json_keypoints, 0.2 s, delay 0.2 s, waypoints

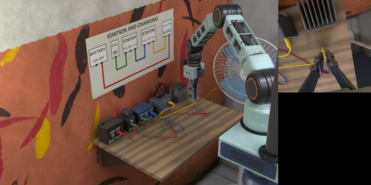R 555 -308 53, 0 0 -100, 1 -100 0, 10. Base. Camera -481 1093 986, 63 -62 -46, -72 -70 -5
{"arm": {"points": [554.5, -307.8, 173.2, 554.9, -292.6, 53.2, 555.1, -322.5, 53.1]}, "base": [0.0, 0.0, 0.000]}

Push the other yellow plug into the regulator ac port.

{"arm": {"points": [588.8, -307.5, 171.9, 589.2, -297.3, 51.9, 589.3, -317.3, 51.9]}, "base": [-0.4, 0.3, 0.000]}
